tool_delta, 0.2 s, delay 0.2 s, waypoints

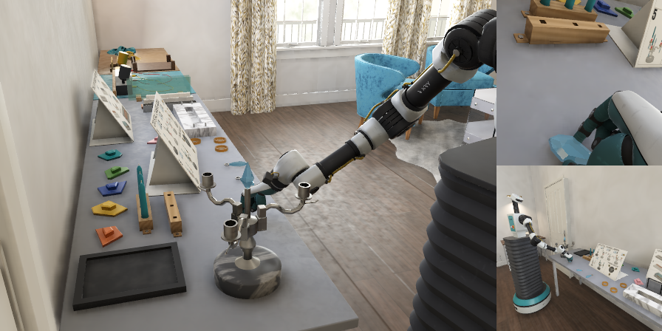R 10 680 1142, -11 98 -18, -83 0 55, 11, tips 15 27 124, 15 63 125, 6 44 70, -10 40 62, -21 40 56. Base. Camera 697, 0 40 92, 100 0 0

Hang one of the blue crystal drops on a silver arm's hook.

R530504431500500500489t500507498i501493498m500500497r500500497l500500497 B500500500
